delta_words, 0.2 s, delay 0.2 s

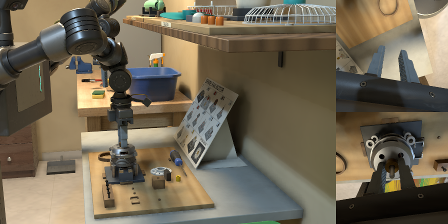R -152 429 1438, 0 100 1, 33 0 -94, 23. L -223 277 1690, 0 100 0, -90 0 44, 27. Base. Camera 558, 0 22 97, 100 1 0

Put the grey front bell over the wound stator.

R left 1 down 7 tipaway 0 close 13 L right 0 B500500500
